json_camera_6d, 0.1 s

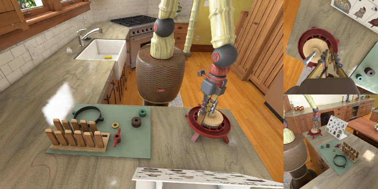R 300 78 692, 0 79 61, -89 28 -36, 10. Base. Camera 653, 1 -79 -62
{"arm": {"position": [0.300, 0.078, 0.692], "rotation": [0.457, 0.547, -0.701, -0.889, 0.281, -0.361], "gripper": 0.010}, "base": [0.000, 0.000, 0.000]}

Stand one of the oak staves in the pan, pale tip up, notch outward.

{"arm": {"position": [0.301, 0.078, 0.693], "rotation": [0.458, 0.553, -0.696, -0.889, 0.280, -0.362], "gripper": 0.024}, "base": [0.000, 0.000, 0.000]}
